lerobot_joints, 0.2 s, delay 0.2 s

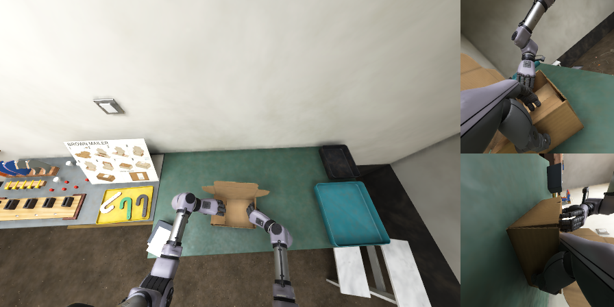R joints -16 -5 89 55 -47 -141, 373 -111 29, 72 4 -70, -5 100 1, 5, tips 12 40 123, 22 60 125, 5 61 125, -12 61 122, -31 61 109. L joints -7 -1 90 51 -83 -93, 321 100 57, 1 -26 -97, -6 96 -26, 53, tips 15 -15 124, 24 -82 125, 5 -84 126, -14 -78 121, -35 -79 110. Torso joints 658. Base. Head 8 62. Camera 224 9 952, 47 7 -88, 14 -99 0
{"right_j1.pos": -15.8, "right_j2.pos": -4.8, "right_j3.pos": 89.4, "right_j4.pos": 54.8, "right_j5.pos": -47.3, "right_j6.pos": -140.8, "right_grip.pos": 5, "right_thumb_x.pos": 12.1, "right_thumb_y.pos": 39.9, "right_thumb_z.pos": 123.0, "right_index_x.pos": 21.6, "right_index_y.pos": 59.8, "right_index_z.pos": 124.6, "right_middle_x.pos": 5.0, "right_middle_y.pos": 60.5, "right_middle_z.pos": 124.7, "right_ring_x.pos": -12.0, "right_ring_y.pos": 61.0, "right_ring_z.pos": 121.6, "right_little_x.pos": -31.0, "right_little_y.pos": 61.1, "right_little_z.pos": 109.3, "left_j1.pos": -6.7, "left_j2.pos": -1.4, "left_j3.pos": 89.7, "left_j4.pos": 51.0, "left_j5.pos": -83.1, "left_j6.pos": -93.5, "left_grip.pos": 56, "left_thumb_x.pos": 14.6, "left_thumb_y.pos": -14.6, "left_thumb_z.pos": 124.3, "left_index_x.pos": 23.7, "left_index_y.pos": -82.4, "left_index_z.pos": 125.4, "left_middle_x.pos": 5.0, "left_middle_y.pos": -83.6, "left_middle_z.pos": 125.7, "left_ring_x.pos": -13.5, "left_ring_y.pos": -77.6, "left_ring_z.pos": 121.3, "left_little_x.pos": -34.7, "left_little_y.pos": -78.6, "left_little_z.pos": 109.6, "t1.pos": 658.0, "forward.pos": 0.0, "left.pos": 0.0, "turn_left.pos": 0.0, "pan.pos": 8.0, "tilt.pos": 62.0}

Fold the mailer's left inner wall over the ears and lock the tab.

{"right_j1.pos": -15.9, "right_j2.pos": -4.8, "right_j3.pos": 89.1, "right_j4.pos": 55.3, "right_j5.pos": -47.2, "right_j6.pos": -141.4, "right_grip.pos": 0, "right_thumb_x.pos": 14.2, "right_thumb_y.pos": 53.7, "right_thumb_z.pos": 117.9, "right_index_x.pos": 21.5, "right_index_y.pos": 56.0, "right_index_z.pos": 123.4, "right_middle_x.pos": 5.0, "right_middle_y.pos": 57.6, "right_middle_z.pos": 123.7, "right_ring_x.pos": -12.0, "right_ring_y.pos": 59.8, "right_ring_z.pos": 121.3, "right_little_x.pos": -30.0, "right_little_y.pos": 60.8, "right_little_z.pos": 109.1, "left_j1.pos": -6.4, "left_j2.pos": -6.8, "left_j3.pos": 88.7, "left_j4.pos": 35.0, "left_j5.pos": -82.0, "left_j6.pos": -92.6, "left_grip.pos": 43, "left_thumb_x.pos": 15.6, "left_thumb_y.pos": -22.8, "left_thumb_z.pos": 123.5, "left_index_x.pos": 23.6, "left_index_y.pos": -75.5, "left_index_z.pos": 125.5, "left_middle_x.pos": 5.0, "left_middle_y.pos": -78.8, "left_middle_z.pos": 124.7, "left_ring_x.pos": -13.2, "left_ring_y.pos": -73.3, "left_ring_z.pos": 121.5, "left_little_x.pos": -33.8, "left_little_y.pos": -76.3, "left_little_z.pos": 109.7, "t1.pos": 657.8, "forward.pos": 0.0, "left.pos": 0.1, "turn_left.pos": 0.0, "pan.pos": 8.1, "tilt.pos": 62.0}
